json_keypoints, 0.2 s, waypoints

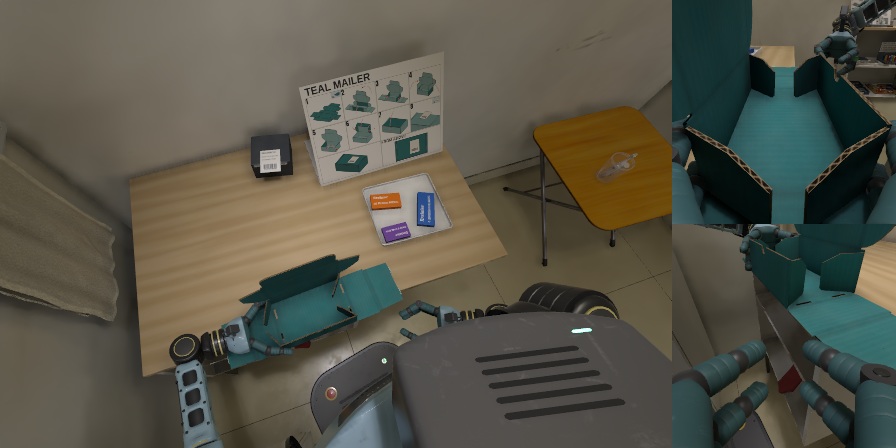R 190 -141 815, 49 81 -32, 85 -52 0, 26, tips 19 -21 131, 19 22 131, -19 21 131, -19 -21 131. L 347 138 832, -14 -97 -21, -99 14 0, 112, tips 19 78 125, 19 -73 128, -19 -68 128, -19 72 127. Base. Camera 152 75 1701, 38 -20 -90, -48 -87 -1
{"right": {"points": [130.5, -238.5, 853.1, 169.8, -129.3, 814.9, 209.4, -153.3, 814.9], "thumb": [18.5, -20.8, 130.9], "index": [18.6, 21.7, 131.4], "middle": [-18.6, 20.8, 131.3], "ring": [-18.6, -20.7, 130.8]}, "left": {"points": [364.1, 254.4, 857.2, 282.1, 147.7, 832.3, 412.4, 128.7, 832.4], "thumb": [18.6, 77.8, 124.8], "index": [18.6, -72.7, 128.1], "middle": [-18.6, -67.6, 128.5], "ring": [-18.6, 71.9, 126.9]}, "base": [0.0, 0.0, 0.000]}

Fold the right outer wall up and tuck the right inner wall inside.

{"right": {"points": [116.3, -238.1, 805.9, 169.1, -135.9, 764.5, 205.0, -164.8, 764.7], "thumb": [18.5, -20.9, 130.8], "index": [18.6, 21.4, 131.4], "middle": [-18.6, 20.9, 131.8], "ring": [-18.6, -20.8, 130.7]}, "left": {"points": [364.3, 254.4, 856.5, 282.2, 147.8, 831.5, 412.5, 128.7, 831.7], "thumb": [18.6, 73.5, 126.8], "index": [18.6, -59.2, 133.1], "middle": [-18.6, -38.4, 134.5], "ring": [-18.6, 39.9, 133.8]}, "base": [0.0, 0.1, 0.000]}
